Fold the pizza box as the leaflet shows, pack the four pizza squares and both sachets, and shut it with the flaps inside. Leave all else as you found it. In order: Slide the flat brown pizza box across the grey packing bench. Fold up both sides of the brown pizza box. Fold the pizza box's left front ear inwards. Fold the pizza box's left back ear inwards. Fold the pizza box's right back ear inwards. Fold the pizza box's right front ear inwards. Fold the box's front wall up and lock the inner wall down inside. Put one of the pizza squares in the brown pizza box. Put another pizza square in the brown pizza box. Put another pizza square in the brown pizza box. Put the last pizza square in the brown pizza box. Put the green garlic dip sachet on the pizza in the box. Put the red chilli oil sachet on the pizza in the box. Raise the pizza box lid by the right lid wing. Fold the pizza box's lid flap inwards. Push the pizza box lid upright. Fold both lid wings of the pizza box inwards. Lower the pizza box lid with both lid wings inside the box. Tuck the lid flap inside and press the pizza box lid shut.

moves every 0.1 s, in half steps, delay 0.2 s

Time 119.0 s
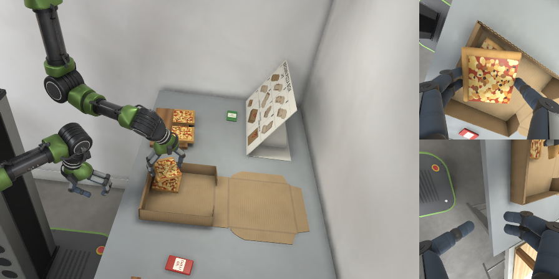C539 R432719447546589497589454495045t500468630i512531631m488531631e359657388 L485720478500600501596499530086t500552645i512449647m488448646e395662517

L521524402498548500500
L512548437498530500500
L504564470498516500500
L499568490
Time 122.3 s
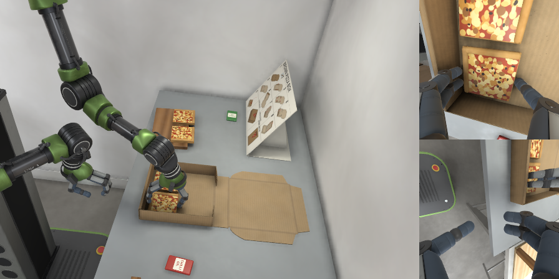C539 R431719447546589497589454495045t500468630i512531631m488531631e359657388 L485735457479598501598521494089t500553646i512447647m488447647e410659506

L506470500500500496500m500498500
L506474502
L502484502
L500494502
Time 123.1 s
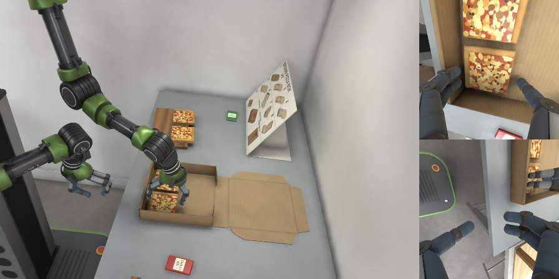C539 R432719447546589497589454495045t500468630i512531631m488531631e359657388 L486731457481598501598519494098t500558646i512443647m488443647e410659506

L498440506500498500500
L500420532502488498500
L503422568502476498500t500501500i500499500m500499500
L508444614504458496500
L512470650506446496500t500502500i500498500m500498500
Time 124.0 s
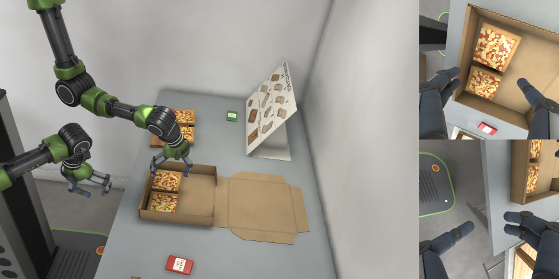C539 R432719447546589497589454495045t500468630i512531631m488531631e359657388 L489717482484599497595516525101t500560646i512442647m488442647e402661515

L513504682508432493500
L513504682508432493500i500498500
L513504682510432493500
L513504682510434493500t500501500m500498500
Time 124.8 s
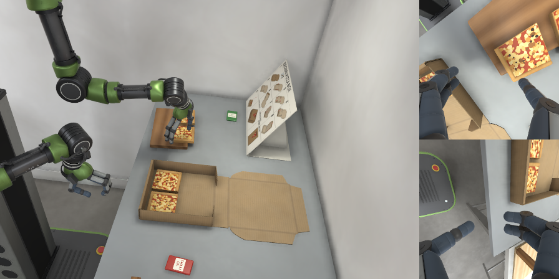C539 R432719447546589497589454495045t500468630i512531631m488531631e359657388 L494718539494600496553507584106t500562646i512439647m488438647e403661522

L514502679508434493500t500501500
L514504669508438493500
L509518636508450495500
L506532594506464498500
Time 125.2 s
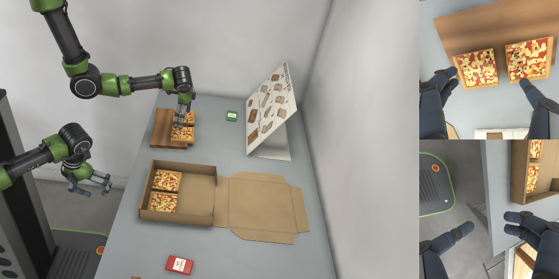C539 R432719447546589497589454495045t500468630i512531631m488531631e359657388 L496719568498600497519503598110t500564646i512437647m488438647e413659528

L504530552
hold
hold
L498500500
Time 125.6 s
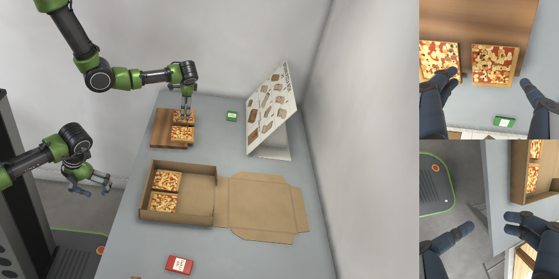C539 R432719447546589497589454495045t500468630i512531631m488531631e359657388 L498724583500600499500501600110t500564646i512437647m488437647e419657533

hold
hold
L498516498
L498532498
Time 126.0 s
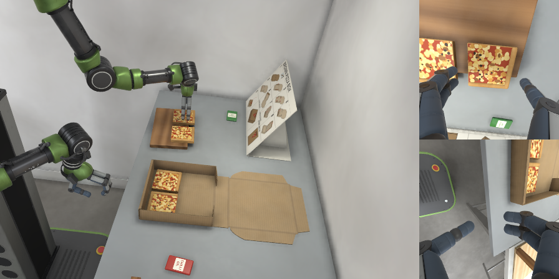C539 R432719447546589497589454495045t500468630i512531631m488531631e359657388 L498724584500600500499500600110t500564646i512437647m488437647e419657533

L498542498
L498540500
L498536500
L498530500
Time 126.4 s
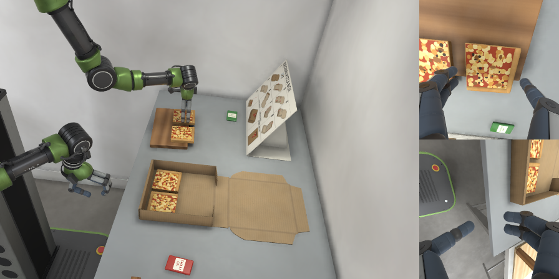C539 R432719447546589497589454495045t500468630i512531631m488531631e359657388 L498730584500600500499500600110t500564646i512437647m488437647e420656533

L498520498
hold
hold
Lt500497500i500503500m500503500
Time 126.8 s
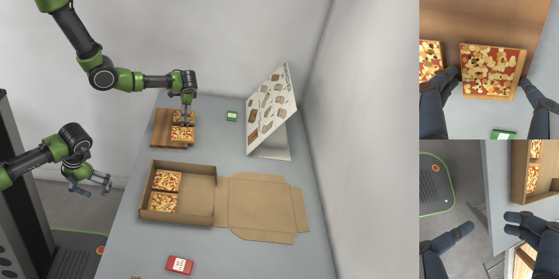C539 R432719447546589497589454495045t500468630i512531631m488531631e359657388 L498734584500600500499500600110t500564646i512437647m488437647e421656534

Lt500489500i500511500m500511500
L498500500t500489500i500511500
Lt500496500i500511500m500511500
Li500501500m500501500
Lt500496501i500501501m500502501
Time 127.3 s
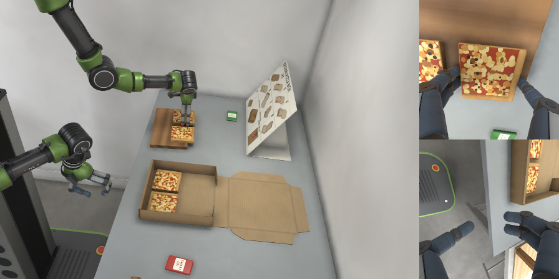C539 R432719447546589497589454495045t500468630i512531631m488531631e359657388 L498734584500600500499500600096t500557646i512444647m488444647e421656534

Lm500500501
Lt500494500i500503500m500503500
Lt500495500i500504500
Lm500504500
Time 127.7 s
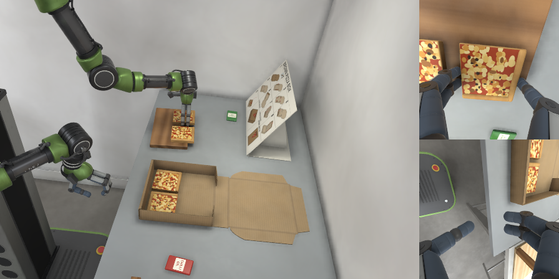C539 R432719447546589497589454495045t500468630i512531631m488531631e359657388 L498734584500600500499500600094t500556646i512445647m488445647e421656534

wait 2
L498486500t500496500i500505500m500505500
L498470500
L500448498
L499432492500502500500
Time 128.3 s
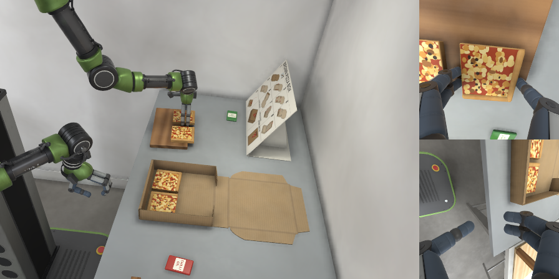C539 R432719447546589497589454495045t500468630i512531631m488531631e359657388 L498733584500600500499500600092t500555645i512446647m488446647e421656533

L503430462500516500500
L509438425500532500500
L517460391500550500500t500494501i500504501m500505501
L519478370500560500500
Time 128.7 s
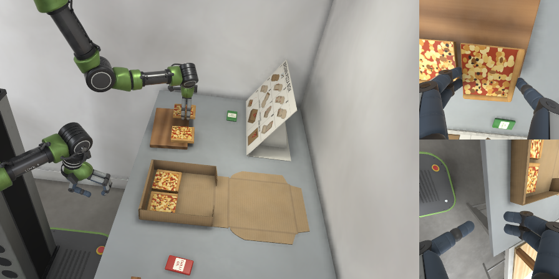C539 R432719447546589497589454495045t500468630i512531631m488531631e359657388 L499723580500600500506500600091t500555645i512447646m488447646e417658531

L520490360500564500500
L520496356500566500500
L520498356500566500500
L522498358498566498500
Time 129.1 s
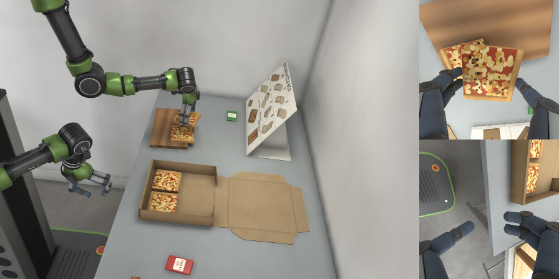C539 R432719447546589497589454495045t500468630i512531631m488531631e359657388 L502720558500600500539500592089t500553646i512448647m488448647e411660525

L522498358498566498500
L520498358498566500500
L520500356498566500500
L520498356498566500500
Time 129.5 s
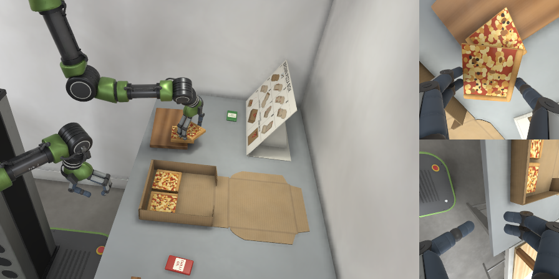C539 R432719447546589497589454495045t500468630i512531631m488531631e359657388 L506720536500600501569500572088t500553646i512448647m488448647e407661521

L522498356498566498500
L522498358498566498500
L522498358498566498500
L520498358498564500500
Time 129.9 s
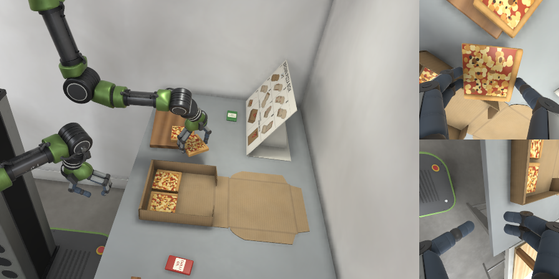C539 R432719447546589497589454495045t500468630i512531631m488531631e359657388 L509720513500600501591500542087t500553646i512448647m488448647e408660518

L520498358498564500500
L521502364498562500500
L519524396498548500500
L515546433498532500500
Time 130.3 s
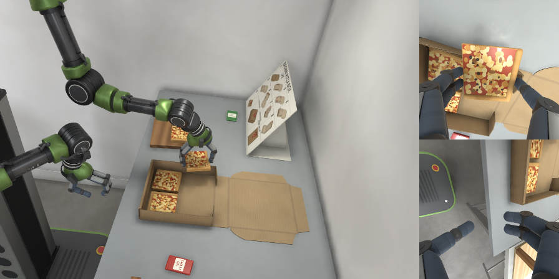C539 R432719447546589497589454495045t500468630i512531631m488531631e359657388 L513720490500600500600500508087t500552646i512448647m488449647e413659513

L512564469
L507568487
L504558498
L500548500
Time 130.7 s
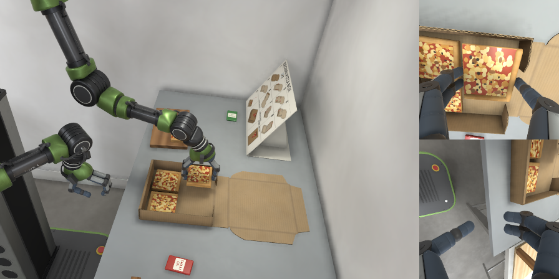C539 R432719447546589497589454495045t500468630i512531631m488531631e359657388 L516729481499600500600501494087t500552646i512448647m488449647e418657510

L500540502
L500534500500500498500
L498522500
L498512500t500498500m500502500
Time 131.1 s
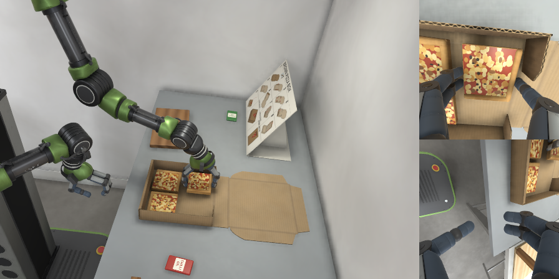C539 R432719447546589497589454495045t500468630i512531631m488531631e359657388 L516736481500600500600500494087t500552646i512448647m488449647e420657510

Lt500499500i500501500m500501500
Lt500501500i500499500m500499500
Lt500502500i500498500m500498500
Lt500504500i500496500m500496500
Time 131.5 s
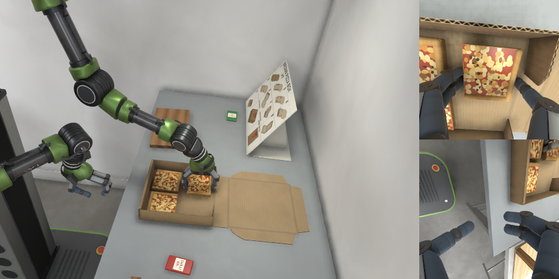C539 R432719447546589497589454495045t500468630i512531631m488531631e359657388 L516738481500600500600500494088t500553646i512448647m488448647e420657510

Lt500505500i500495500m500495500
Lt500505500i500494500m500495500
Lt500504500m500496500
hold
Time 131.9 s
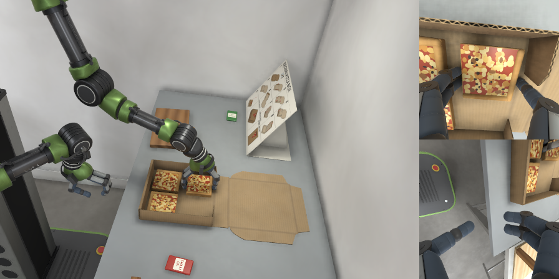C539 R432719447546589497589454495045t500468630i512531631m488531631e359657388 L516738481500600500600500494098t500558646i512443647m488443647e420657510

Li500499499m500498499
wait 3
L498470500
L498438502
L497402508500494500500
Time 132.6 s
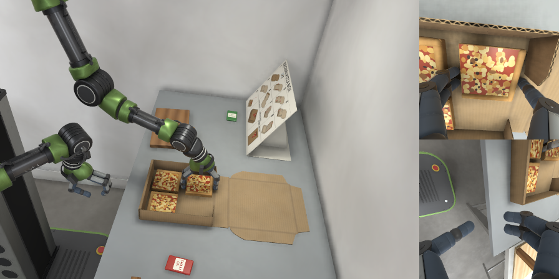C539 R432719447546589497589454495045t500468630i512531631m488531631e359657388 L516738481500600500600500494102t500560646i512441647m488440646e420657510

L494388522500486500500t500501499i500499500
L483410551500466500500
L474446582500446500500m500499500
L467478605500432500500t500501500i500499500
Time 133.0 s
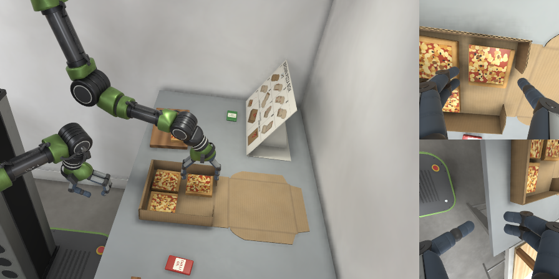C539 R432719447546589497589454495045t500468630i512531631m488531631e359657388 L515722484501600500600499500103t500561645i512440647m488440646e416658512

L466492613500424500500t500501500
L464498617500422500500i500499500m500499500
L466498617502422500500t500501500i500499500m500499500
L464500615502422502500i500499500m500499500
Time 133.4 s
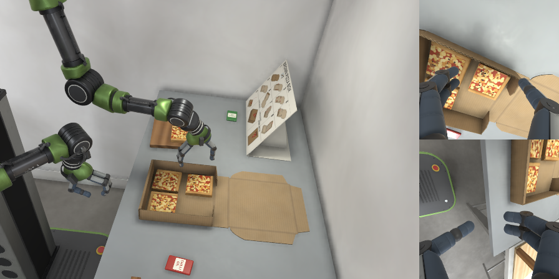C539 R432719447546589497589454495045t500468630i512531631m488531631e359657388 L510719501501600499592500539105t500562645i512439647m488439646e410660515

L464498615502422502500t500501500i500499500m500499500
L464498615502422502500i500499500m500499500
L464500617502422500500t500501500i500499500m500499500
L464500617502424500500i500499500m500499500
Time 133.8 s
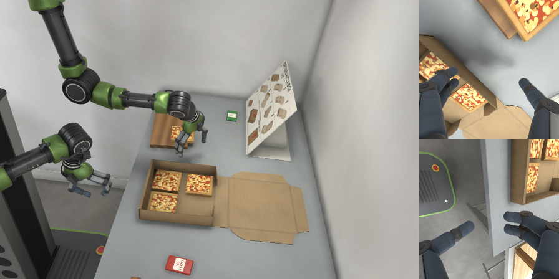C539 R432719447546589497589454495045t500468630i512531631m488531631e359657388 L505719519500600499568500574107t500563645i512438647m488438646e407661518

L464500617502424500500t500501500i500499500m500499500
L464498617500424500500i500499500
L466502613502424502500
L470516592502436502500
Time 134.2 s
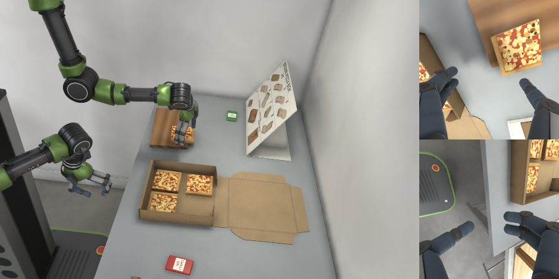C539 R432719447546589497589454495045t500468630i512531631m488531631e359657388 L499719538501600499531500595109t500564645i512437647m488437647e407661521

L477532570502452502500
L485530541
L493520521500488500500
hold
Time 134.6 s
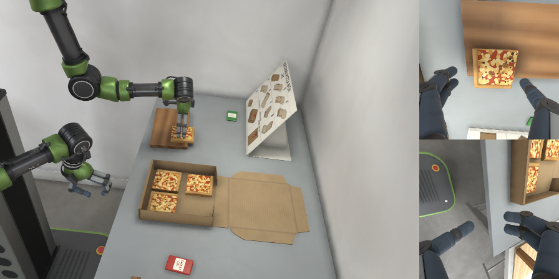C539 R432719447546589497589454495045t500468630i512531631m488531631e359657388 L495723551500600500501500600110t500564645i512437647m488437647e409660523

L498500500
hold
hold
L498516498
L498534500
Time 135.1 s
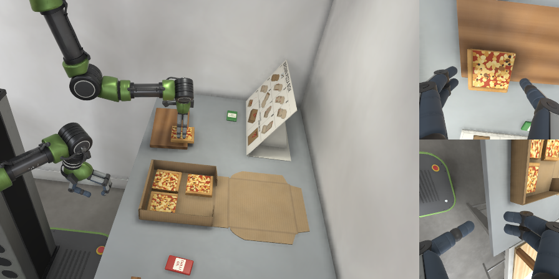C539 R432719447546589497589454495045t500468630i512531631m488531631e359657388 L495724552500600500500500600110t500564645i512437647m488437647e410660523

L498542500
L498540500
L498536500
L498532498
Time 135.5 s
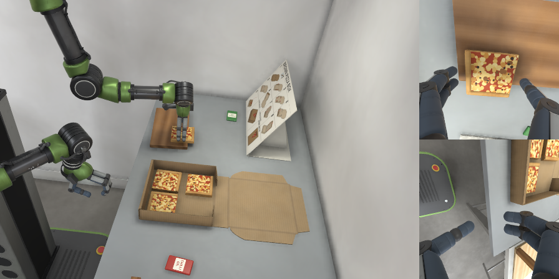C539 R432719447546589497589454495045t500468630i512531631m488531631e359657388 L495730552500600500500500600110t500564645i512437647m488437647e411660523

L498522498
hold
hold
Lt500495500i500504500m500504500
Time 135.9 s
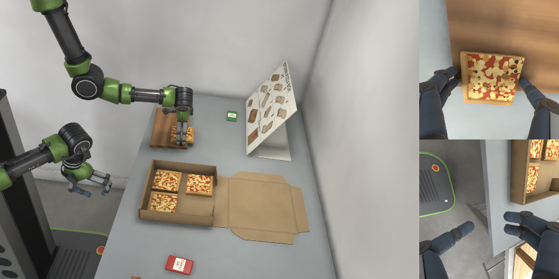C539 R432719447546589497589454495045t500468630i512531631m488531631e359657388 L495734552500600500500500600110t500564645i512437647m488437647e411660523

Lt500487500i500512500m500512500
Lt500487500i500512500m500512500
Lt500501500i500512500m500512500
Lt500497501i500501501m500501501
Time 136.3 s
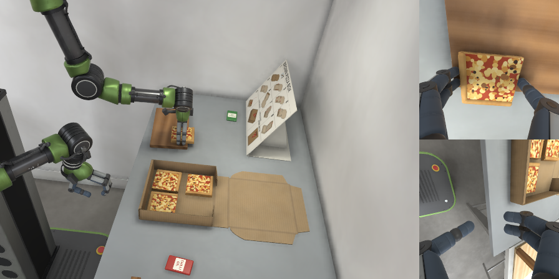C539 R432719447546589497589454495045t500468630i512531631m488531631e359657388 L495734552500600500500500600096t500557645i512444646m488444646e411660523

Lt500494501i500500501m500500501
Lt500492501
Lt500493500i500503500m500503500
Lm500505500
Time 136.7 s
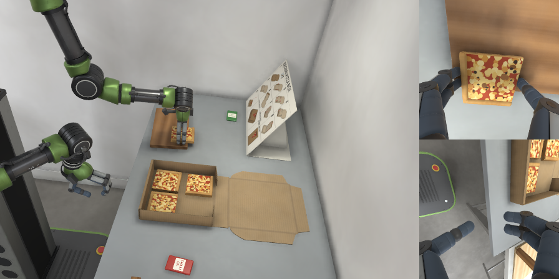C539 R432719447546589497589454495045t500468630i512531631m488531631e359657388 L495734552500600500500500600095t500556646i512444647m488444647e411660523

Li500505500
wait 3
L498486500
L498470500t500495500i500505500m500506500
L500448500
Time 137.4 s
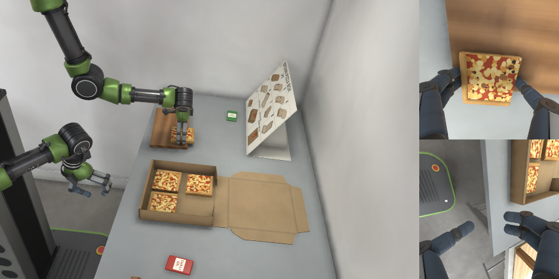C539 R432719447546589497589454495045t500468630i512531631m488531631e359657388 L495734552500600500500500600091t500554645i512445647m488445647e411660523

L500434494500502500500
L506432466500516500500
L511440431500534500500
L517460399500550500500
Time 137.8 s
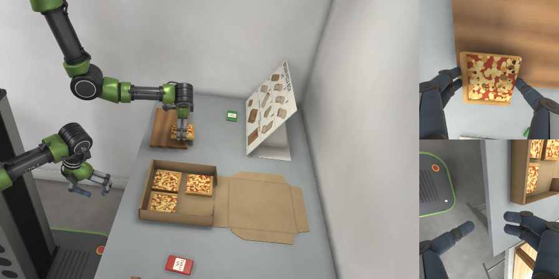C539 R432719447546589497589454495045t500468630i512531631m488531631e359657388 L495726551500600500500500600089t500553645i512447646m488447646e410660523

L520478380500560500500
L521490370500564500500
L523496368500564500500
L523498368500564500500t500494501i500505501m500505501
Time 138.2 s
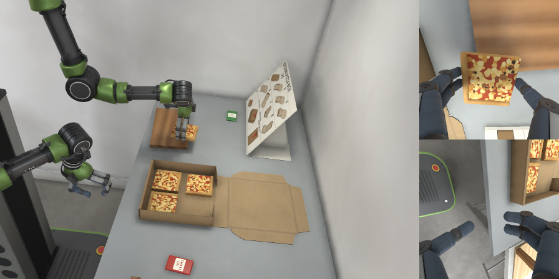C539 R432719447546589497589454495045t500468630i512531631m488531631e359657388 L498720536500600500527500596088t500553645i512447646m488448646e407661520

L523498368498566500500
L523498368498566498500
L523498366498566498500
L523498368498566498500
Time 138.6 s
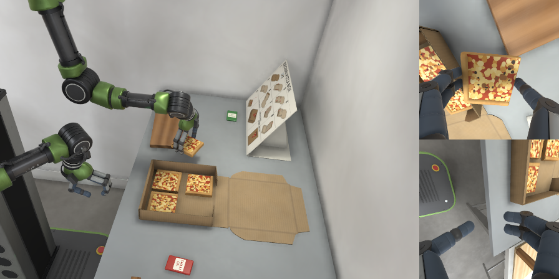C539 R432719447546589497589454495045t500468630i512531631m488531631e359657388 L502720518500600501555499583087t500552645i512448647m488448647e407661517

L523498368498566500500
L523498368498566500500
L523498368498566500500
L521498368498564500500
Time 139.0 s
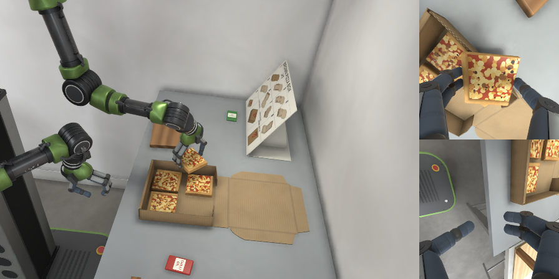C539 R432719447546589497589454495045t500468630i512531631m488531631e359657388 L506720494500600501584500554086t500551646i512448647m488449647e411660512

L521498368498564500500
L523498370498564498500
L522504376498562498500
L519524404498548498500
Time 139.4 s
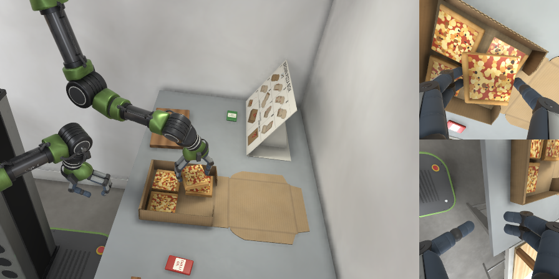C539 R432719447546589497589454495045t500468630i512531631m488531631e359657388 L510720472499600501598500521085t500551646i512449647m488449647e417657506

L516546439498532500500
L512562471
L507566489
L504558500
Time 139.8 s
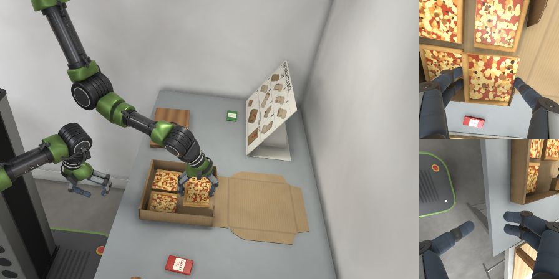C539 R432719447546589497589454495045t500468630i512531631m488531631e359657388 L513725457500600501600500495085t500551646i512449647m488449647e423654501

L500548502
L498540502
L498534502
L498522502
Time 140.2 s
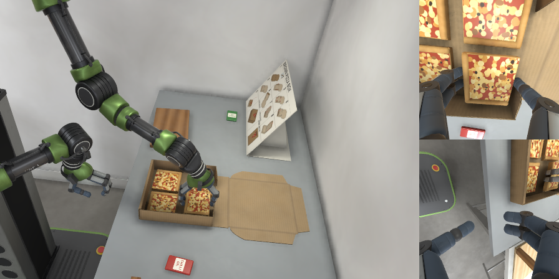C539 R432719447546589497589454495045t500468630i512531631m488531631e359657388 L514733457500600500600500494085t500551646i512449647m488449647e425653499

Lt500497500i500503500m500503500
Lt500499500i500501500m500501500
Lt500501500i500499500m500499500
L498498500t500502500i500497500m500497500
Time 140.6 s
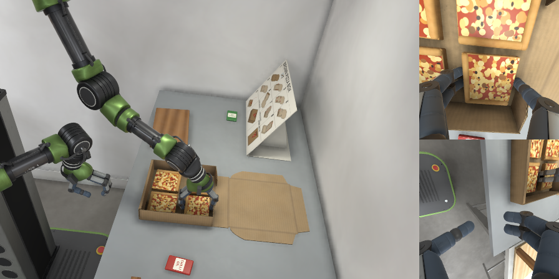C539 R432719447546589497589454495045t500468630i512531631m488531631e359657388 L514738457500600500600500494085t500551646i512449647m488449647e427652499

Lt500503500i500496500m500496500
Lt500504500i500495500m500495500
Lt500508500i500495500m500495500
Li500496500m500496500
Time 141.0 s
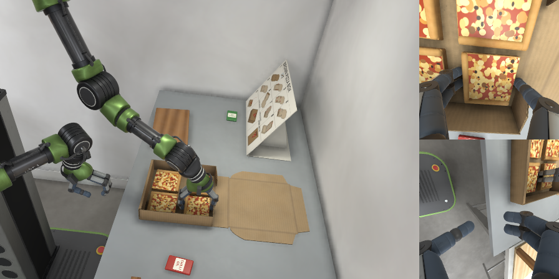C539 R432719447546589497589454495045t500468630i512531631m488531631e359657388 L514738457500600500600500494090t500553646i512446647m488446647e427652499

hold
hold
Lm500499499
Li500499499
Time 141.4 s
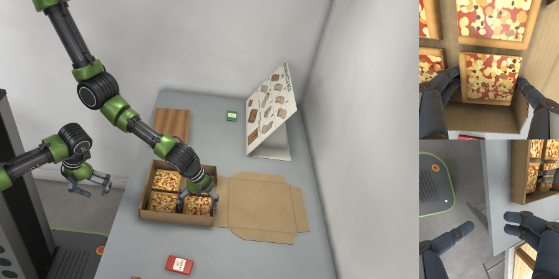C539 R432719447546589497589454495045t500468630i512531631m488531631e359657388 L514738457500600500600500494102t500561646i512441647m488441647e427652499

hold
Lm500499500
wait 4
L500498502
hold
hold
R498484500 L498468502
R498470500 L498436502
R498456500 L498398502
R496456502 L498378502
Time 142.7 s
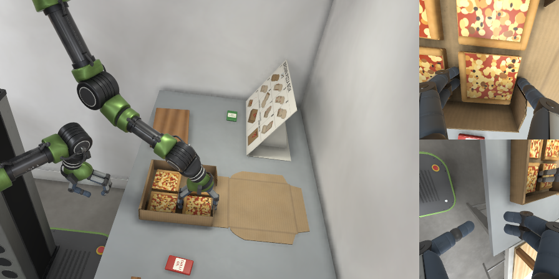C539 R432717447546589497589454495045t500468630i512531631m488531631e359657388 L515734457500600500600500494103t500561646i512440646m488440647e425653499

R498466502 L496378502
L498390500
L498428500
L498460500
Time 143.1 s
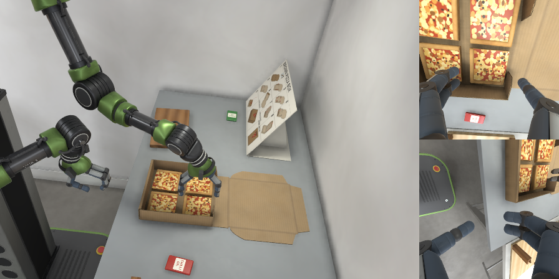C539 R431712447546589497589454495045t500468630i512531631m488531631e359657388 L514716457500600500600500494103t500561646i512440646m488440647e422655501

R498498500
hold
hold
hold
